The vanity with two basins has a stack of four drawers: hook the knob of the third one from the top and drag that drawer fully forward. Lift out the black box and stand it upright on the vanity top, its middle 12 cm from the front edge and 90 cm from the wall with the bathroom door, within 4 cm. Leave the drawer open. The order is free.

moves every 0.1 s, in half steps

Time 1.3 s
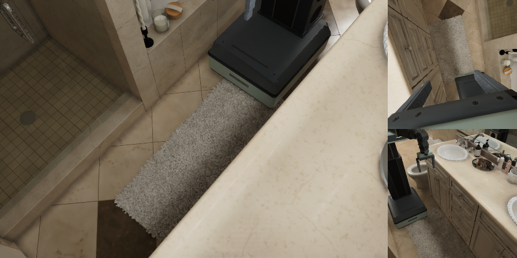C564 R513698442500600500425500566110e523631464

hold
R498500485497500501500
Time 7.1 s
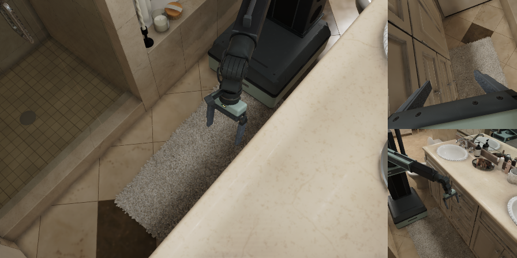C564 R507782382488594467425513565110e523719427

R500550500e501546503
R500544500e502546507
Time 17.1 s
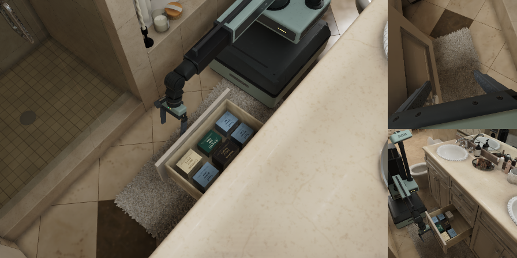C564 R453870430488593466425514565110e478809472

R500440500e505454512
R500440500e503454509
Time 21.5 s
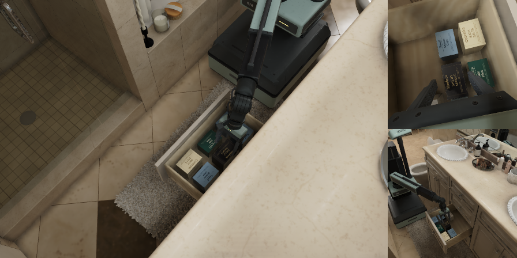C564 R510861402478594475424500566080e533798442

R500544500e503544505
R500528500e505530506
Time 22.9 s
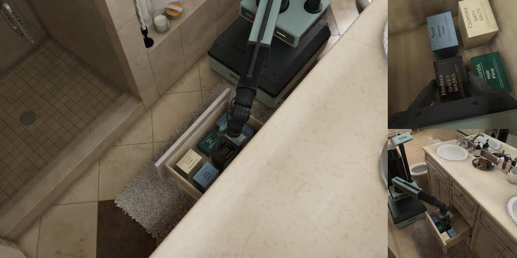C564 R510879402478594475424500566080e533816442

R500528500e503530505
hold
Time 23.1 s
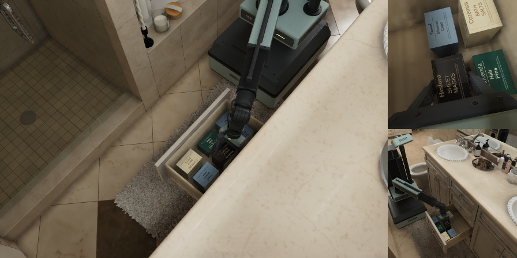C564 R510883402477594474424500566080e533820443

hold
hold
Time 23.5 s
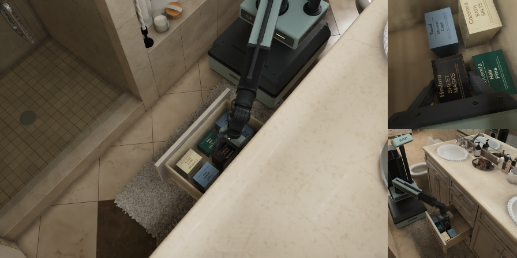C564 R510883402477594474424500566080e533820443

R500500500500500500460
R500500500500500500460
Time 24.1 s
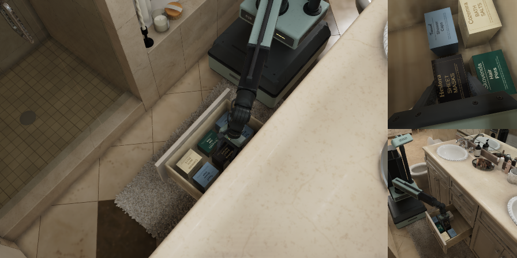C564 R510883402477594474425500566066e533820443

R500500500500500500490
R500500500500500500490
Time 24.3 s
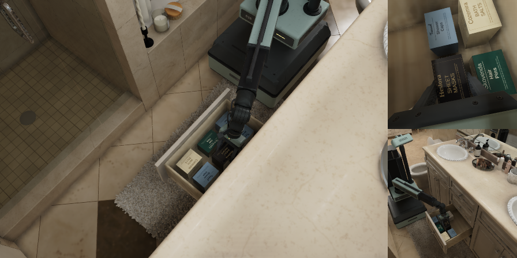C564 R510883402477594474425500566066e533820443

hold
hold
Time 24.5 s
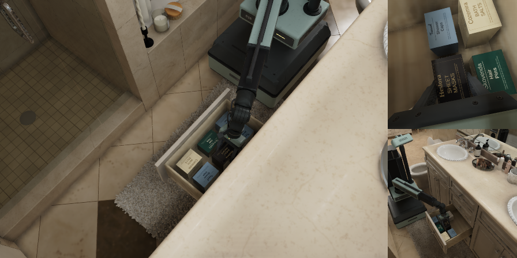C564 R510883402477594474425500566066e533820443

hold
hold
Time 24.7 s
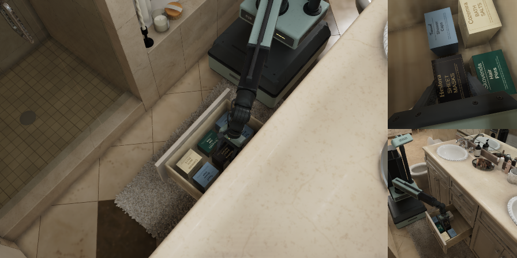C564 R510883402477594474425500566066e533820443

hold
R500494500
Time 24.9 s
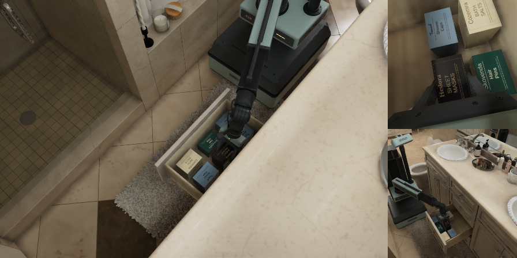C564 R510883402477594474425500566066e533820443

R500488500e500488500
R500478500e500480500
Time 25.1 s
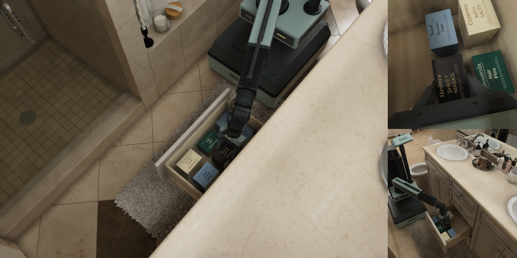C564 R510882402477594474425500566066e533819443

R500470500e500472500
R500462500e500462500
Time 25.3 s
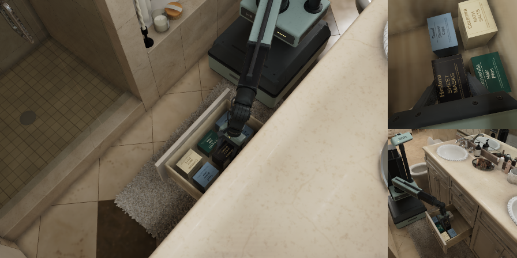C564 R510879402477594474425500566066e533816443

R500456500e502458501
R500448500e503456503
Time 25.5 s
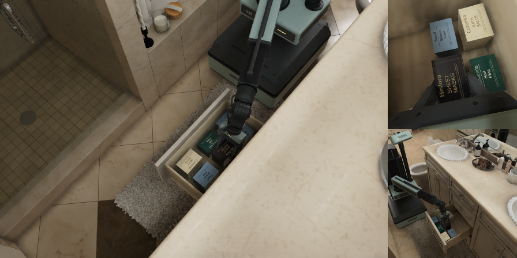C564 R510875402477594474425500566066e533812443

R500442500e506454506
R500442500e506454506
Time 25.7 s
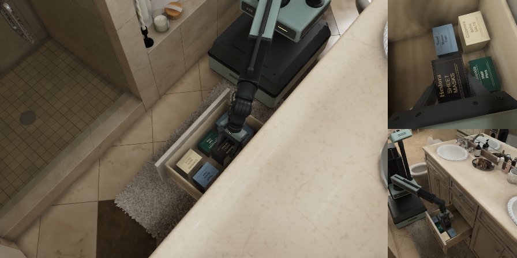C564 R510868402477593473425500566066e533807444

R500442500e503454503
R500442500e503454503
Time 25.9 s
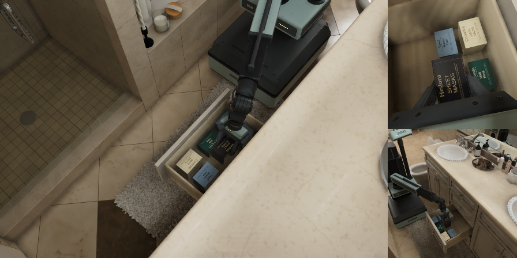C564 R510863402476593473425500566066e534802444

R502444501e501454503
R502444501e500454500
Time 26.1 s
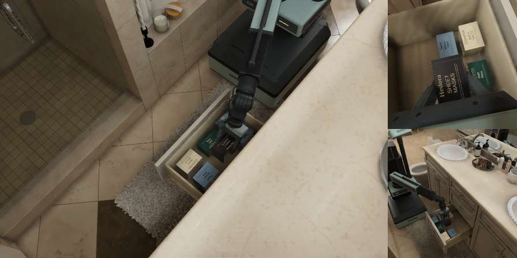C564 R510859402476593473425500566066e534797444

R500444500e500454500
R500444500e500454500
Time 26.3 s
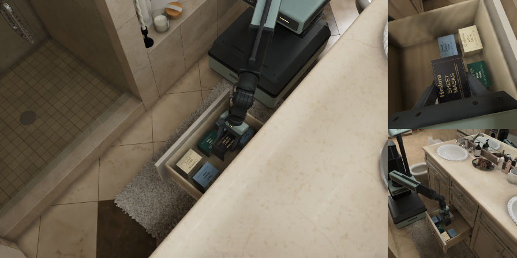C564 R510853402476593473425500566066e534792444

R500444500e500454500
R500444500e500454500
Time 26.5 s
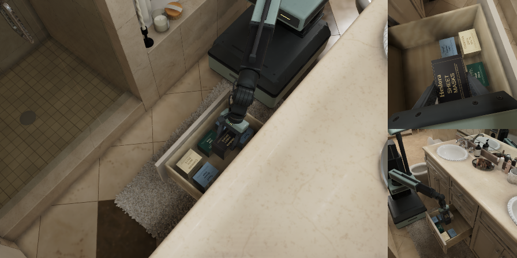C564 R510848402476593473425500566066e534787444

R500444500e500454500
R500444500e500454500
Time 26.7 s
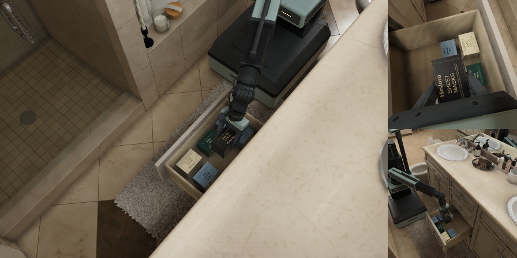C564 R510843402476593473425500566066e534782444

R500444500e502454501
R500444500e502454501
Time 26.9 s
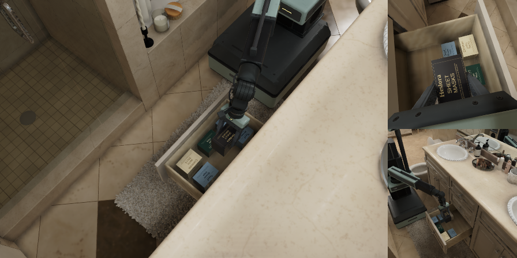C564 R510838402476593473425500566066e534777444

R500444500e502454501
R500444500e500454500
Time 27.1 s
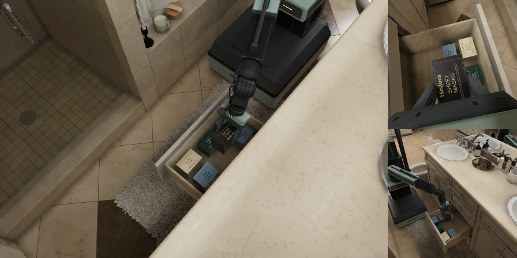C564 R510833402476593473425500566066e534772444

R500442500e501454503
R500444500e501454503
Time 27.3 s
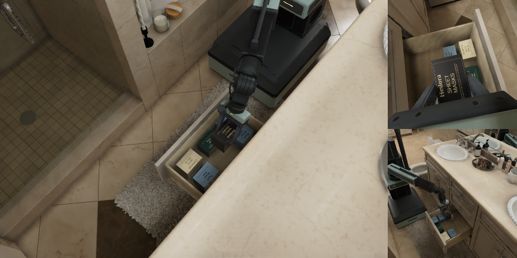C564 R510828402476593473425500566066e534767444

R500444500e502454501
R500444500e500454500
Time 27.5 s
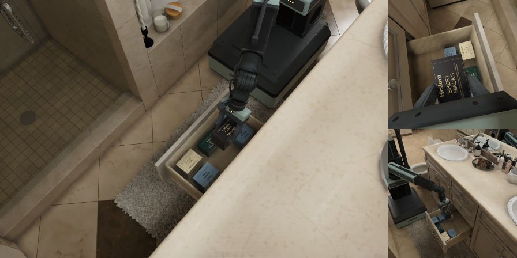C564 R510824402476593473425500566066e534762444

R500444500e499454502
R500444500e500454500
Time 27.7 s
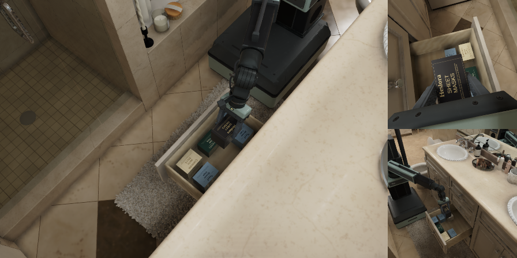C564 R510819402476593473425500566066e534757444

R500444500e501454503
R500444500e501454503
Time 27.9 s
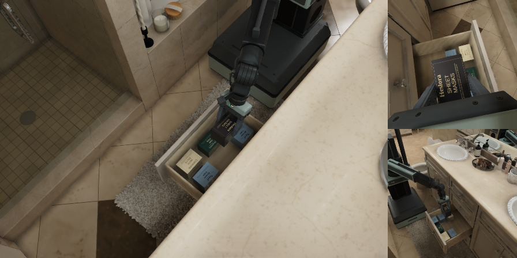C564 R510813402476593473425500566066e534752444

R500446500e500454500
R500452500e497454497
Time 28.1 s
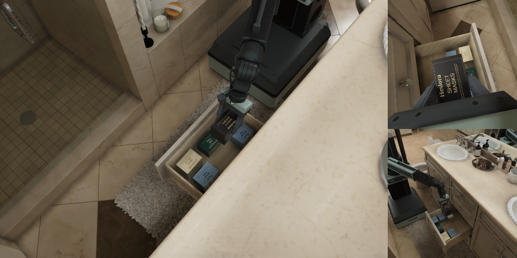C564 R510808402477593473425500566066e534747444

R499462502e495460494
R499472502e497472497
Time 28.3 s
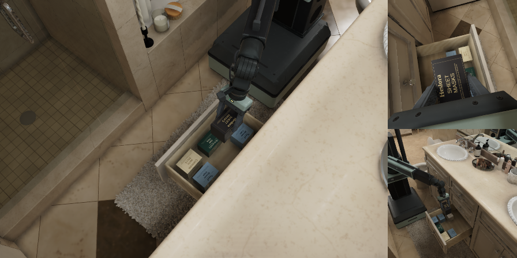C564 R510804402478594474425500566066e533742443

R500484500e500484500
hold
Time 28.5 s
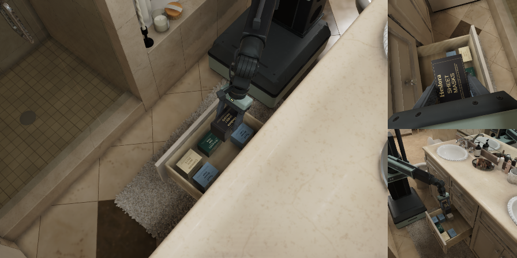C564 R510803402478594474425500566066e533740443

hold
hold
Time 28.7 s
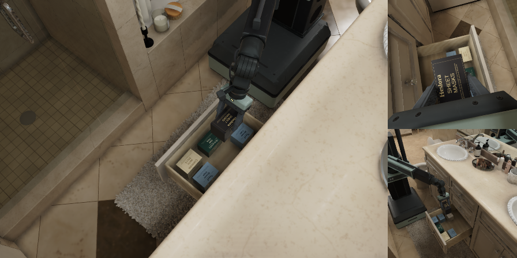C564 R510803402477594474425500566066e533740443

hold
R500496500
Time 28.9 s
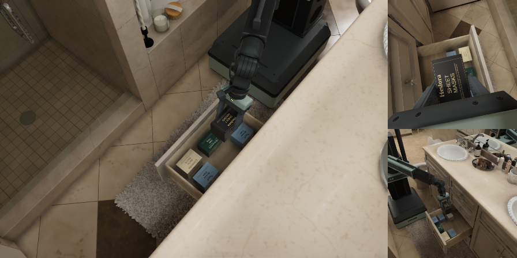C564 R510803402477594474425500566066e533740443

R500492500
R499484502e500486500
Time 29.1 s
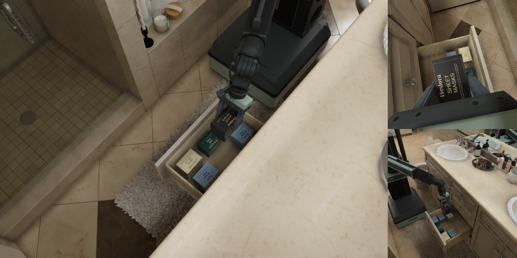C564 R510802402477594474425500566066e533739443

R499476502e500478500
R500468500e500468500
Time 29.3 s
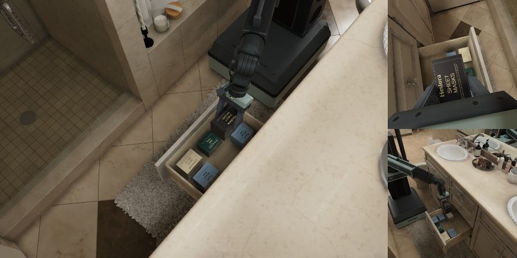C564 R510799402477594474425500566066e533737443

R500460500e500462500
R502452501e501456503
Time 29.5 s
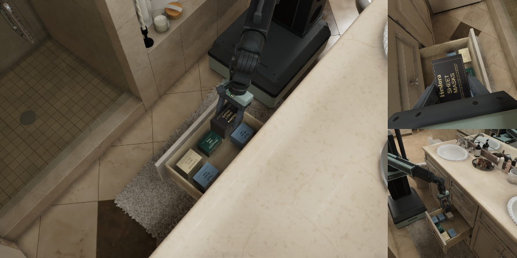C564 R510795402477594474425500566066e533733443

R502446501e505454506
R500440500e506454508
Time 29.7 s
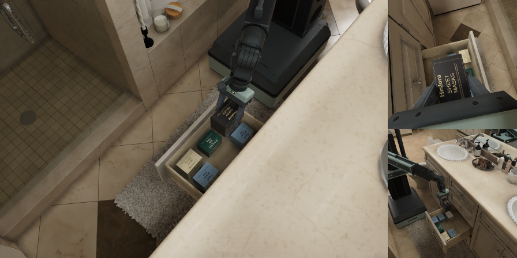C564 R510791402477594474425500566066e533728443

R500442500e505454506
R500442500e503454503
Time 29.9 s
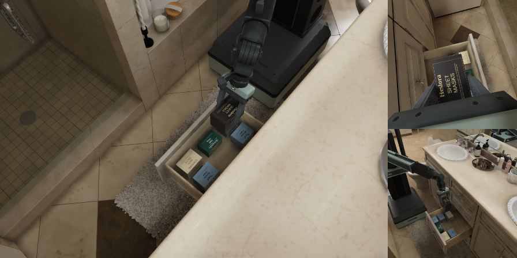C564 R510784402476593473425500566066e534723444

R500444500e502454501
R500446500e500454500
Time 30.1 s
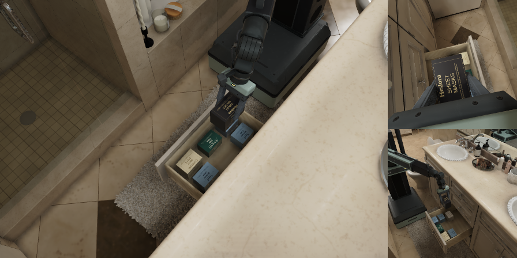C564 R510779402476593473425500566066e534718444

R500442500e501454503
R500442500e501454503
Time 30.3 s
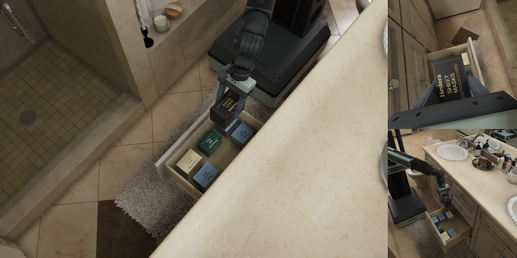C564 R510774402476593473425500566066e534713444

R500442500e501454503
R500442500e502454501
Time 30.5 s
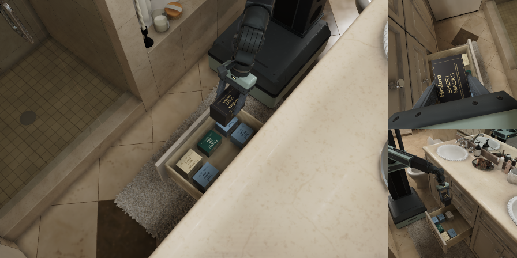C564 R510769402476593473425500566066e534708444

R500442500e501454503
R502446501e500454500
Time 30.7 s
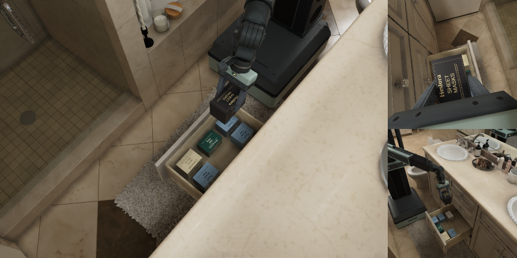C564 R510766402476593473425500566066e534703444

R500446500e500454500
R500444500e500454500
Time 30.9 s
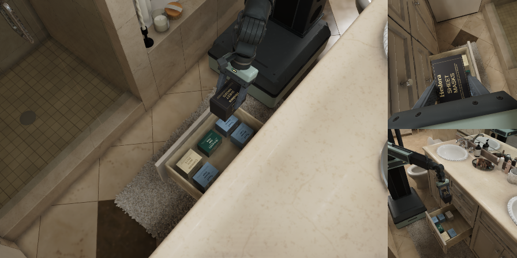C564 R510761402477593473425500566066e534698444

R500444500e501454503
R500442500e503454503
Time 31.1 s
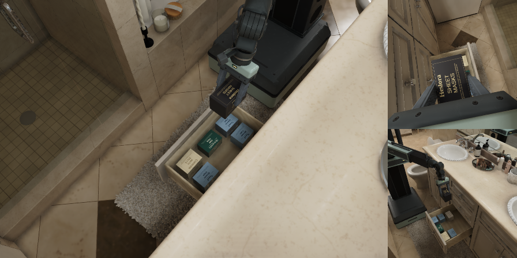C564 R510756402476593473425500566066e534693444

R500444500e501454503
R499446502e499454502
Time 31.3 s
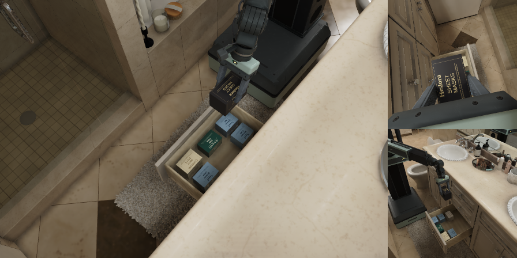C564 R510749402476593473425500566066e534688444

R500444500e499454502
R500444500e501454503
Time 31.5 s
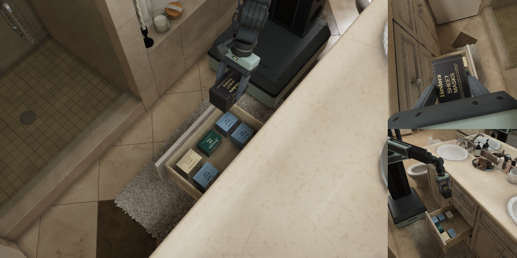C564 R510746402477593473425500566066e533683444

R502442501e503454503
R500442500e501454503
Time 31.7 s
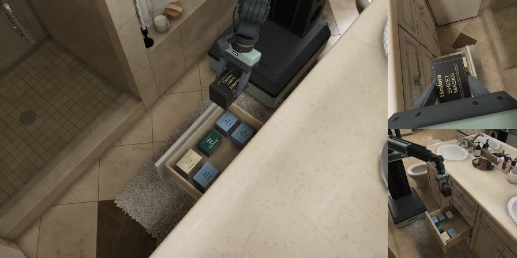C564 R510739402476593473425500566066e534678444

R500444500e500454500
R500446500e500454500
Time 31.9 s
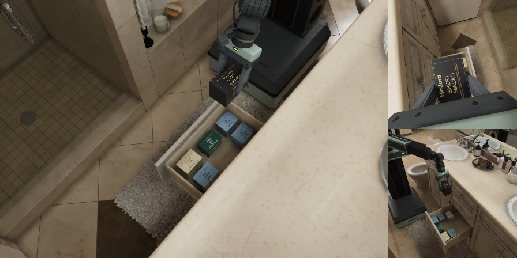C564 R510734402476593473425500566066e534673444

R499448502e498454499
R499454502e497454497
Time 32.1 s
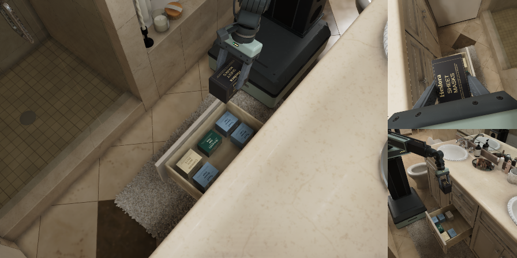C564 R510730402477594473425500566066e533668444

R500462500e495462494
R500474500e499474497
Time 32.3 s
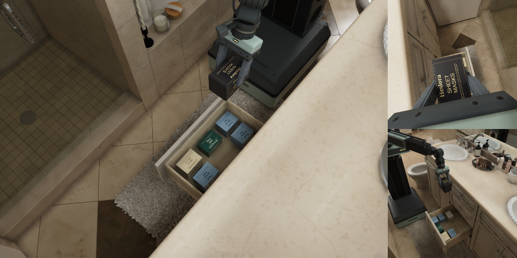C564 R510726402478594474425500566066e533663443

R500486500e500488500
hold
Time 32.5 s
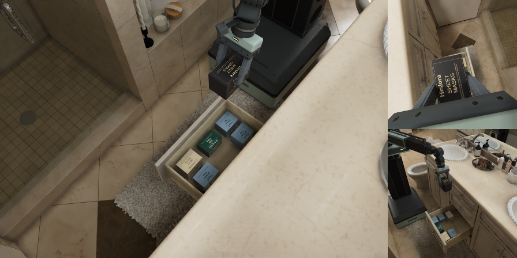C564 R510725402478594474425500566066e533662443

hold
R503500497
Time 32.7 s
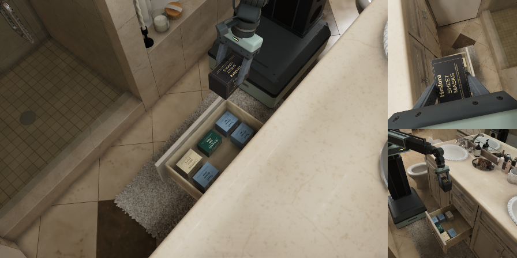C564 R510725402477594474425500566066e533662443

R516500482500494500500
R530500463500488500500
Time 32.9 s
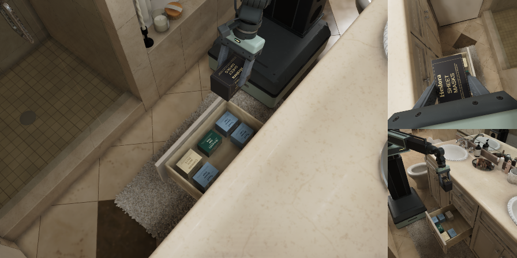C564 R511725400478594474424500565066e534662442

R549500438503480499500
R562502421503474499500
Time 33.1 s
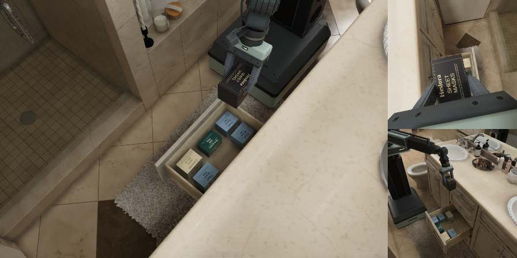C564 R518725392481594473418499557066e537662436

R570502411501472498500
R572500411498472499500
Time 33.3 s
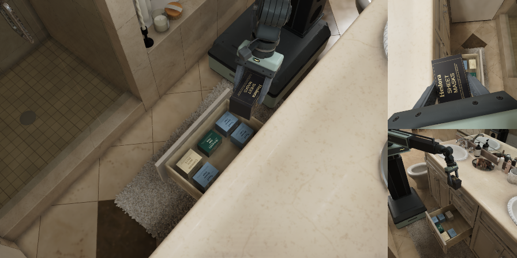C564 R525725382484595472413500549066e541662428

R571498413498470499500
R569498413498470499500
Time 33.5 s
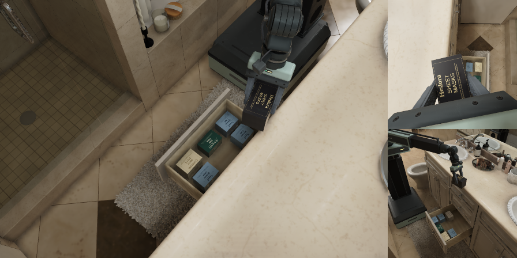C564 R531725375486595470409500541066e545662420

R570498411498472499500
R569498413498472499500
